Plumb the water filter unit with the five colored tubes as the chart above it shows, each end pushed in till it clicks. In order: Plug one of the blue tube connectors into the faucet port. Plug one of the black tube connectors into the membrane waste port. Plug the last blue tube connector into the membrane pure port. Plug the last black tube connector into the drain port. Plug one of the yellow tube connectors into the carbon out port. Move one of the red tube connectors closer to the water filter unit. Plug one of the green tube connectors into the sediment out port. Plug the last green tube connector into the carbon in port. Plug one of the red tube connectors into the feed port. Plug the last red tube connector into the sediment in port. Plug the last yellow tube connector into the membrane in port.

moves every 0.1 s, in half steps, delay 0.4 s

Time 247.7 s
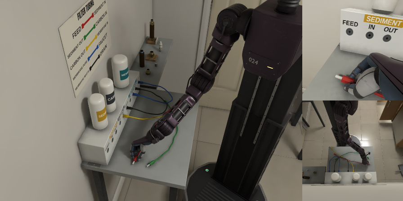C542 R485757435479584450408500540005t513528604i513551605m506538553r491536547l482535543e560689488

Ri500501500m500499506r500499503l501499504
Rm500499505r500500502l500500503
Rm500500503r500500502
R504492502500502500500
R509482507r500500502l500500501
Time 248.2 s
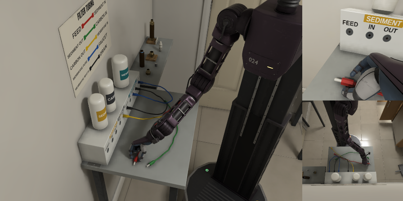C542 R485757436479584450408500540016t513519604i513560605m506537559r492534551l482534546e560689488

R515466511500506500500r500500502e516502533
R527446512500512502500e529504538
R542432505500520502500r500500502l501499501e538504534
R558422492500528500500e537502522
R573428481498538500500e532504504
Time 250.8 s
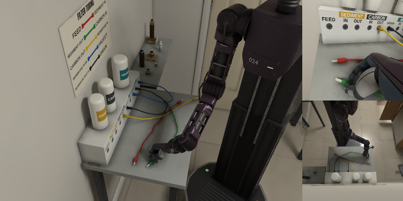C542 R504756430458584466437500577007t513525604i513554605m506536562r492534556l482533550e571690478

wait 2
Rt499504500i500496500
hold
Rt499504500i500496500
Rt499504500i500496500
Rt499504500i500496500
Rt499504500i500495500
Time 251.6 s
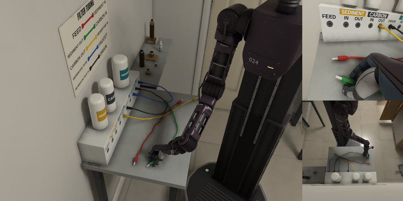C542 R504757430458584465436500577012t513522604i513556605m506536563r492534555l482533551e571690477

Rt499501500i500499500
Rt500511496i502490496m500500499r500500499l500500499
R500502498t501520492i503481492m500500497r500500498l501500498
Rt502526488i505476488r500500497
Rm500500497l501500498
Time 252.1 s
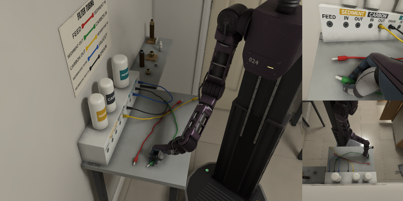C542 R505757430458584465436500577005t514527605i513552606m506536563r492534555l482533551e571690477

Rt501518493i503483493m500500497r500500498l501500498
Rt500510497i502489497r500500498
Rm500500497r500500498l500500498
R504492494498500500500t500512496i502487496r500500498l500500498
R505480488496498498500t501516494i503485494m500500497r500500498l500500498
R512472471494494494500t501512496i502489496r500500498l500500498
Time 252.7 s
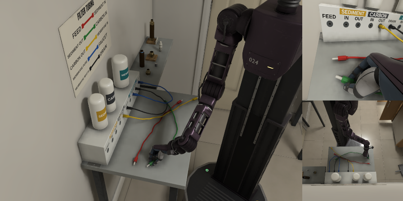C542 R504757430459584465436500577002t514529604i513550605m506537558r492533552l483533547e571690477

R519470451489486491500m500500498r500501498
R521476449489484491500m500501498l500501499
R512488469494490494500l500501499
hold
Rr499501499l500501499
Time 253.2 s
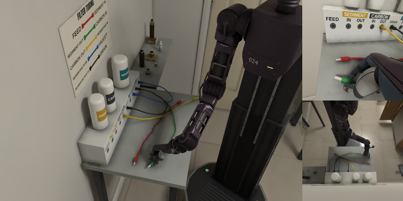C542 R506753426462584461434504575003t513528604i514550605m506537554r492533549l482533545e572690478

hold
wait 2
R515494457491486491500e472498502
R528488414485472483500e452494497
R537488391482464477500t502513496i501487495r500501500e443490484
R539492389484462475500t503515495i502485494e448486469
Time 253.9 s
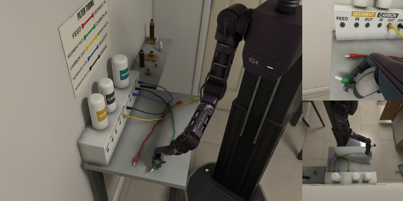C542 R508751421467584456430510571003t513528604i514551605m506538553r491535547l482535543e573690477

R535494389484462473500t503518493i503482492e455484455
R529494388484464471500t503521492i504480492e460478440
R509488395484474465500t503523490i504479490
R486478409481490461500t503526488i505477488
R453470459484514469500t503525489i505476488
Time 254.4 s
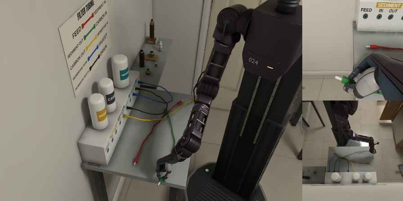C542 R515750402490581442419527552003t513528604i513550605m506538553r491536547l482535543e563688474

R429468511489536479500
R419470551491548487500t502521491i504479490
R422472565493552490500t502519493i503482493
R429476573496552494500t503521491i504480491e479504543
R433478575496552496500t502519492i503482492e475502548
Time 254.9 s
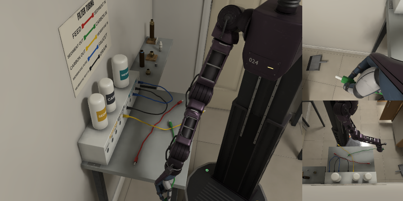C542 R515745379519570431425556535003t514529604i513550605m506538553r491536547l482535543e553682459

R443484578494552496500t502516494i503483493e487506545
R449486583494554496500t501510497i502489496r500501499e501510540
R462488587494554498500t501512496i502488495e515514539
R472490590494552498500e526516534
R480494597496552498500t502516494i503485494
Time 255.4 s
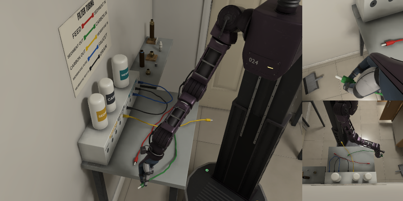C542 R492738397489564424454565561003t514529604i513550605m506538553r491536547l482535543e547682470

R489496603498552500500t502518493i503483493
R493498609504550502500t502520492i504480492
R495500611512546501500t502522491i504478490
R497500606526536498500t503525489i505476488
R497500600536528498500e523506486
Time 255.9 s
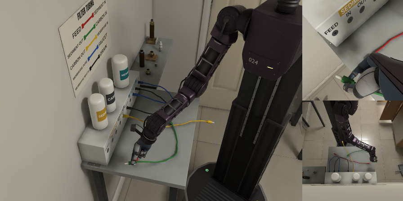C542 R483736418460561432484569571003t514528604i513550605m506538553r491537547l482535543e552685478

R490508587538520496500e521506461
R482518567532516494500t502525489e505500456
R475520544522512497500e486494463
R473518522510508499500e478490475
R483512509e483494487
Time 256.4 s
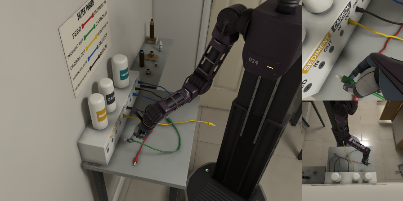C542 R480736449439570463513555583003t515529604i513550605m506538553r491537547l482535543e560688482

Rt500518493i503483493
R502498498500500500500t500511497i502490497
hold
Ri502489496
Rt500511496
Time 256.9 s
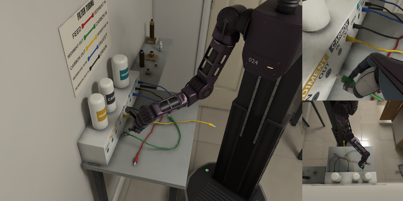C542 R475741458438575477521544587003t515529604i513550605m506538553r491537547l482535543e557687477

R500500500
hold
hold
hold
hold
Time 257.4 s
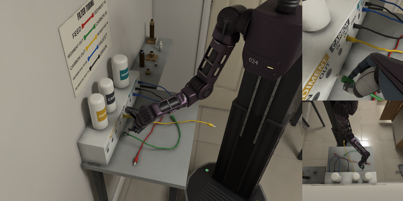C542 R475740458438575477521544587004t514528605i513550605m506538553r491537547l482535543e557687476

hold
R494502500
R486504501
R484502501500498500500
R486500503
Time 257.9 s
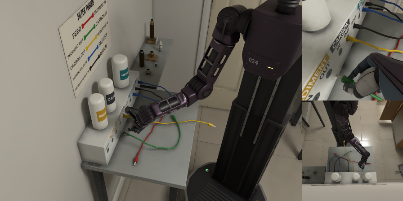C542 R475741458438575477521544587004t514528604i513550605m506538553r491537547l482535543e556687476

R486500505
R488498503
R492498501
R496498500
R498496502
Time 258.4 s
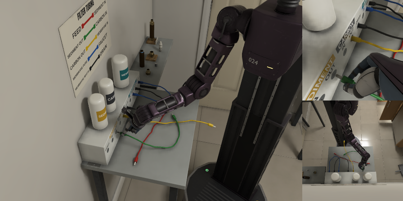C542 R471741459439576477521544587004t514528604i513550605m506538553r491537547l482535543e553686476

R496494504
R494494504t501514495i502486495
R492496501t502517494i503484494
R490498501t503519492i503481492
R488498501t504521491i504479490
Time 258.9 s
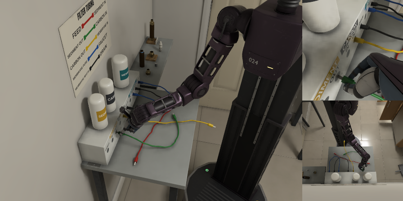C542 R469741460439576477521544588004t514528604i513550605m506538553r491537547l482535543e552685476

Rt504523490i502476488
Rt506523490i500474487
R494498496500500502500t508523490i503475488
Rt509524489
hold
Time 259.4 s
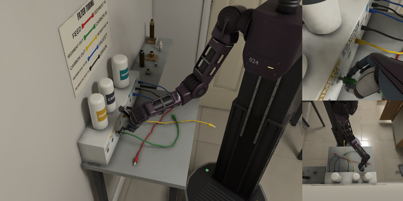C542 R468741460439576477521544587002t510530603i515551605m506538553r491537547l482535543e550685476

hold
hold
R496496500
R496494500
R490496501t510524489i505476489
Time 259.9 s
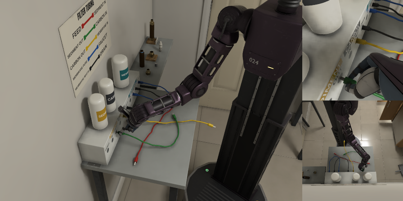C542 R468741460439576477521544587002t510529604i513550605m506538553r491537547l482535543e550685476

R486498503
R486496503
R490498503
hold
hold
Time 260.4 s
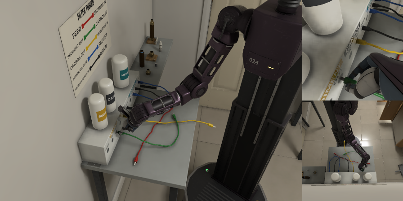C542 R467740460439576477521544587002t512529604i513551605m506538553r491537547l482535543e550685476

R498500500t507519492i503481492
R502502500t503506498i501493498
R502502500t500499500i500501500
R504500498t500497500i500503500
R514500495500500498500i500504500
R526500492500498494500
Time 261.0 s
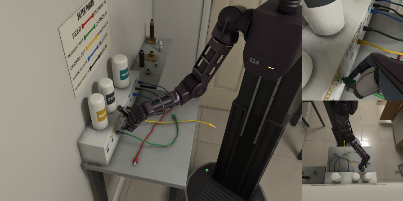C542 R467740460439576477521544587002t512529604i513551605m506538553r491537547l482535543e549684476

R530500492499498492500t500499500i500501500
R524502492500498494500t500498500m500499502r500500501l500500501
R514502495m500499506r500497503l501498502
Rt501499500m500498506r500499504l500498504
Rr500498506l500499503
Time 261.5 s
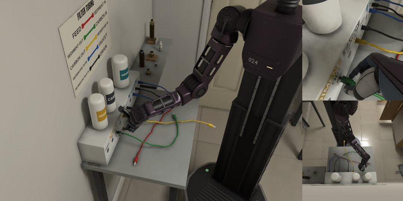C542 R469741460440576476521544587008t512526604i513555605m506538553r491537547l482535543e551685476

Rm499500504l500500502
Rm499501503r500499504l500501503
Rt500504500i500496500m500501503r500500503l501500504
R502498500
Ri500496500m500500501
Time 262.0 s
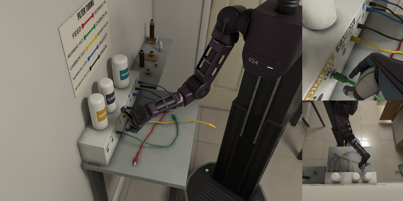C542 R472741459442578476521543588009t512524604i513555605m506535559r492534552l482533546e553686476

Rt500503500i500495500
Ri500495500
Rt500503500i501495500
Rt500503501i501496500
Ri500500499
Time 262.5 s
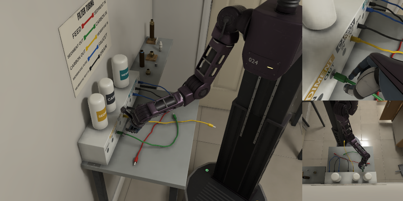C542 R472741459442578476521543588004t513528604i513551605m506536562r492534556l482533550e553686476

Rt501503499i501494498
Rt501510497i502487496m500500498r500500498l500500498
Rt501515494i503482494m500500497
Rt501516494i503482493r500500497
R496498498t502519492i504480491m500500497l501500498
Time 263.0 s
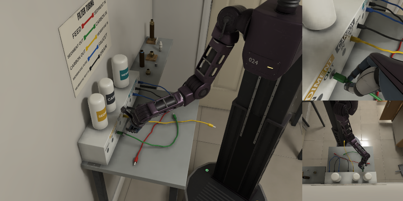C542 R473741459442578476521543588000t513530605i513548606m505536562r492534556l482533550e553686476

R490498499t502521491i504479490r500500498
R482496501t502522490i504478489m500500497r500500498l501500498
R476494502r500500498l500500498
R468492502m500500497r500500498l500500498
R464492502t503522491r500500498l500500498
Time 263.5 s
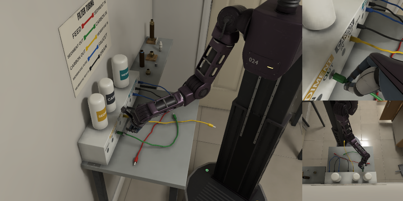C542 R473741459443578476522543588000t513530605i514545606m505536559r492534553l482533548e553686476

R466494502m500500498r500500498
Rm500501498r500501498l500501498
R470496500498500504500
hold
R472496502r500501499l500501499
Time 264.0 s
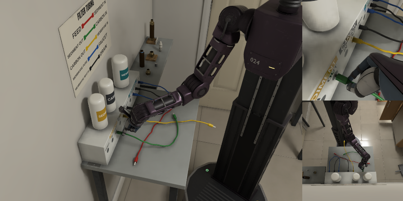C542 R471740459443579476522543588000t508532603i513547606m505536555r492533550l482533545e550685475

hold
hold
R486498499r499501499
R494498498
R500500498
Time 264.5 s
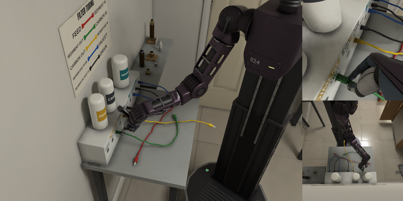C542 R470740460444579476523543587000t507533603i513548606m505538553r492535548l482534543e549684475

R502500498
R502498498
hold
hold
Rt506518493i504476489
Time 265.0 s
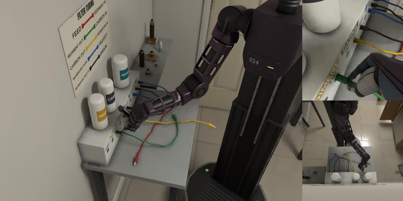C542 R470740460443578475522544587000t508533603i514547606m505538553r491536547l482535543e551685475

Rt505511496i502484493m500500502r500500501l500500501
R502498496t505497500i500500498m500499506r500499505l501499503
Rt504488501i499511499m500500506l501498506
Rt504486501i499512499m500500503r500499507l500499504
Ri499512499m500500502
Rt501495500i500505500m500500502r500499503l500500501
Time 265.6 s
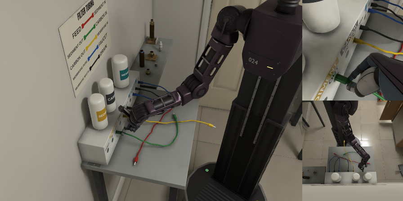C542 R470740460442578475522544587000t508532603i513547606m505537554r491536547l482535543e551685476

Rt500499500l500500501
Rm500500502l500500501
Ri500499500l500500501
R504498502
R514486505502496502500m500500501
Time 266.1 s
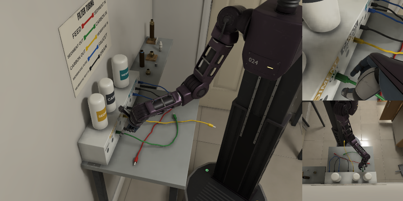C542 R470740459442578475522544587018t513519604i513561605m505537561r491533556l481533549e552685475

R525472508502490504500l501500501
R535460512505480510500
R541456515507470516500
R541458513507464520500
R539462512507460522500e555508579
R537466510505458522500
R535470510503458522500
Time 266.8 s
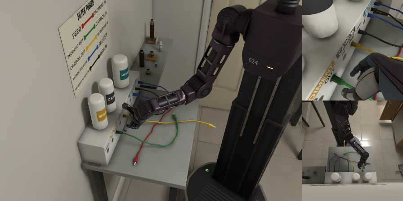C542 R474735461442577472514543589017t513519604i513560605m505537562r491533556l482533550e558688480

R529474508501460520500
R522480507499468518500
R514488503499480512500
hold
hold
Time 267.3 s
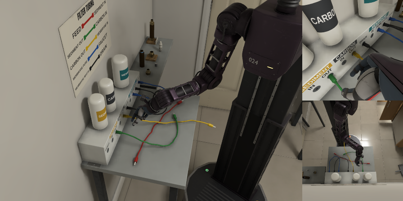C542 R484726464441568456475537590017t513519604i513560605m505537562r491533556l482533550e572689499

hold
hold
R506500502502488500500
R510500505504474500500e491480553
R515502511504456500500e483466583
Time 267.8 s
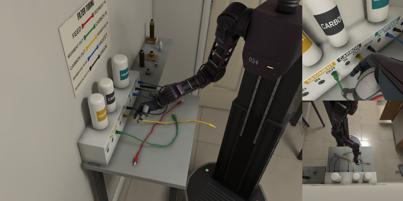C542 R487723465443563447458534584017t513519604i513560605m505537562r491533556l482533550e577688507

R519504515504446500500e474450600
R523504515506438500500e465438607
R523502515506438502500e452428599
R523502513504438502500
R523502511504438502500
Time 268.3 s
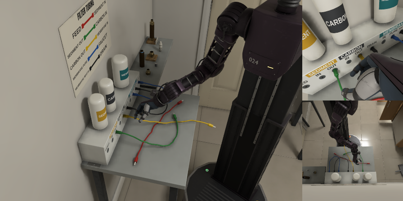C542 R489723465453564439445533577017t513519604i513560605m505537562r491533556l482533550e575684516

R521504511504438502500
R521504513506438504500
R523504513504438504500
R523502509504438504500
R523502509502438504500
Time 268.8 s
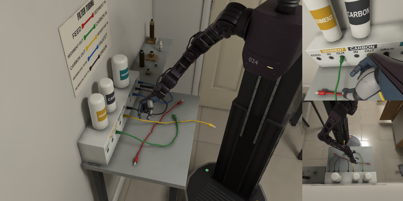C542 R496724469493567426410529534017t513519604i513560605m505537562r491533556l482533550e559662542

R523502509502438504500
R525502508502438506500
R525502508502438506500
R527502508500438506500
R527500508500438506500e466488472
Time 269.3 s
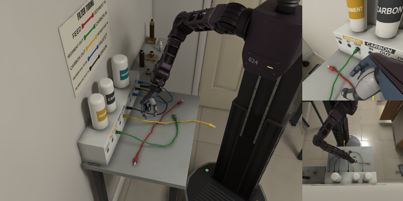C542 R502726472526570433404525488017t513519604i513560605m505537562r491533556l482533550e541645545

R529502510500438504500
R531504510500438504500
R529502508500438506500
R528502506498438506500
R528502506498438504500
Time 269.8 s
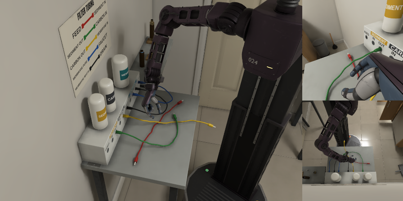C542 R509726475553573456423520440017t513519604i513560605m505537562r491533556l482533550e526635537

R530504506496438504500
R530504506496438504500
R532502506496438504500
R531502508496438504500
R531502508494438502500
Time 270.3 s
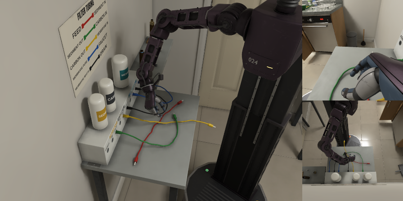C542 R517727479565575489465516408017t513519604i513560605m505537562r491533556l482533550e523638532

R531502508494438502500
R532502506494438502500
R535502508494438502500
R533502508494440500500
R533502508496440500500
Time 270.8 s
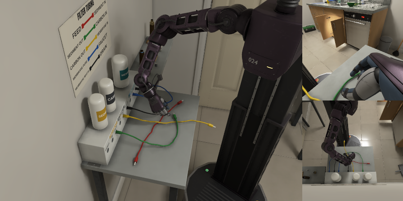C542 R525728483558578524524511404017t513519604i513560605m505537562r491533556l482533550e521644526

R533504508496438498500
R531504508494438498500e488508471
R531504508494438498500e482500465
R529504508496440498500e479496461
R529506508496438496500e479500457
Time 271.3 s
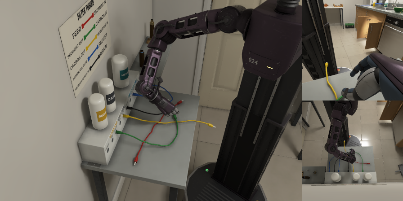C542 R532729486538580546571508430017t513519604i513560605m505537562r491533556l482533550e520648521

R526508506496438496500e479500451
R522508507496440496500e481500453
R518508507498446496500e485500453
R514508505498454496500e487500455
R510506501498466496500e490500463
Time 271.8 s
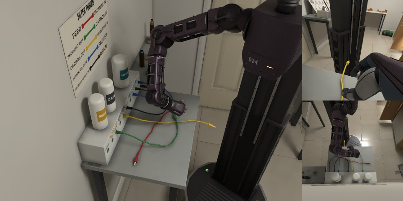C542 R538731489513582556596504472017t513519604i513560605m505537562r491533556l482533550e516648513

R506504500500476496500e492500470
R504502500500488498500
R502500500500496500500
hold
hold
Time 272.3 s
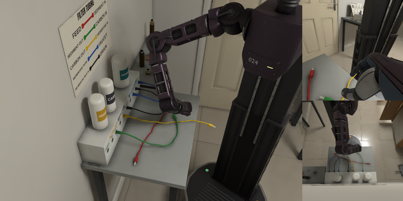C542 R541733490490584554598500518017t513519604i513560605m505537562r491533556l482533550e511648500

hold
R493514514t500505499i500496499e500498498
R482528529t502521494i503480494m500500498r500501498l500500499e500498496
R478542537t501507499i501494499m499500500r500500499l500499500e504508498
R478552535500502502500t502521492i503480492m500500498r500500498l500500499
R484560529t499498501i499502501m500500501r500500501l500500501
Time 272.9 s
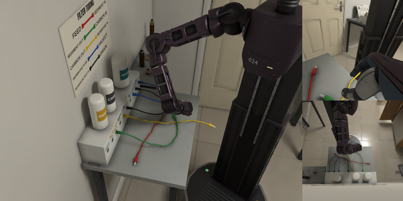C542 R541734491489584553598500521017t513519604i513560605m505537562r491533556l482533550e511648499

R489562521t499489503i498510503
R495556512i498512504
R498544506
R502532502t500497501
R504522500
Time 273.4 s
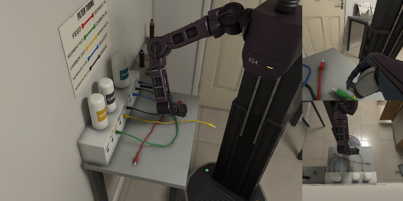C542 R536745499489584554598500520000t514535601i515544601m505537561r491534554l482533549e513652498

R510510501
R516504503
R520500503
R520500503
R514500501
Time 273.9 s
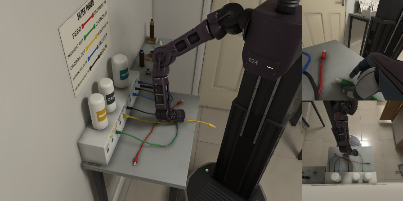C542 R536756501489584554598500520012t513522604i513556605m505537562r491534555l482533550e518660494

R506502500
R502504498
R498506498
R498506498
hold
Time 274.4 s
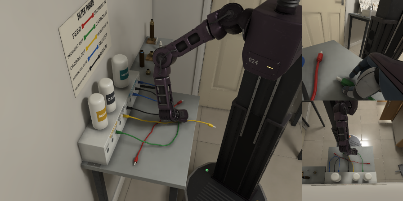C542 R540756502489584553598500520012t513522605i513556605m505537562r491534555l482533550e518660495

hold
hold
Rt499505500i500496500
R500500502
Rt499506500i500496500
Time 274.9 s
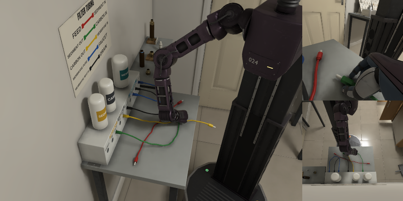C542 R539757501489584554598500520011t514523605i513556605m505537562r491534555l482533550e519661494

Rt499505500i500496500
Rt499505500i500496500
Rt499506498i500495498
Rt500516494i502486494m500500498r500500498l500500498
Rt501524488i504477489m500500497l501500498
Rt501522490i504479491r500500497
